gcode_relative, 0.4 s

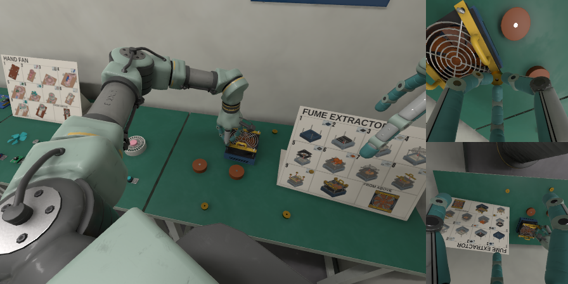R 449 -55 432, 0 0 -100, 0 100 0, 142, tips 0 -82 147, 71 41 147, -71 41 147. L 540 328 108, 0 0 -100, -91 -42 0, 15, tips 0 16 145, 13 -8 145, -13 -7 145. Base. Head 38 46. Camera 91 51 645, 54 43 -72, 62 -79 0

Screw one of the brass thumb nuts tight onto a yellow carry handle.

T1 G91 G1 X-0.4 Y-0.2 Z0.2
T2 G91 G1 X0.2 Y-0.4 Z-2.2 A-0.1 B0.1 C41.4 S34.2
T2 M100 (thumb) 0.0 2.2 -0.2
T2 M100 (index) 1.9 -1.5 -0.1
T2 M100 (middle) -2.5 -0.9 0.1
